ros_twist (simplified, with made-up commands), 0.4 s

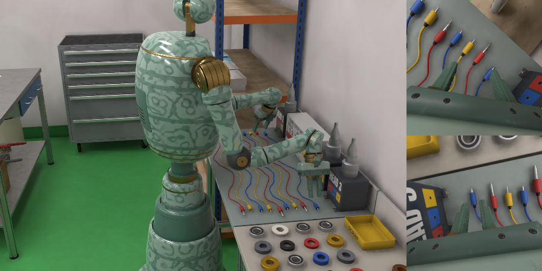R 398 -403 50, -8 -38 -92, -99 17 2, 22. L 497 266 50, -11 36 -93, 96 26 -1, 65. Base. Camera -472 -1634 908, 30 87 -39, 94 -33 0

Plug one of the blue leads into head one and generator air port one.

right_twist: {linear: {x: 0.000, y: 0.000, z: 0.000}, angular: {x: 0.00, y: 0.00, z: 0.00}}
right_gripper: {position: 0.022}
left_twist: {linear: {x: 0.014, y: -0.004, z: -0.003}, angular: {x: 0.00, y: 0.00, z: -0.21}}
left_gripper: {position: 0.051}
cmd_vel: {linear: {x: 0.000, y: 0.000}, angular: {z: 0.000}}
